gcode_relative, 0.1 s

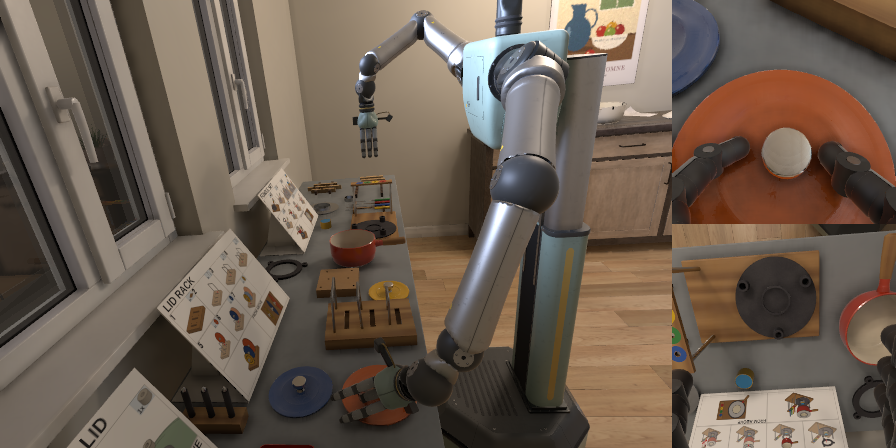R 440 -369 377, 0 0 -100, 0 100 0, 126, tips 0 -75 145, 23 74 147, 0 74 147, -23 74 147. L 442 498 25, 40 -62 -68, -84 -54 0, 48, tips 0 34 145, 23 -102 129, 0 -32 146, -23 -102 129. Base. Camera 413 1145 686, 12 -92 -37, -99 -8 -11

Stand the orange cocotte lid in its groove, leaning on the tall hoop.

T2 G91 G1 X0.0 Y0.0 Z0.0 A0.0 B0.0 C0.0 S47.3
T2 M100 (thumb) 0.0 -1.1 0.0
T2 M100 (middle) 0.0 1.0 -0.3
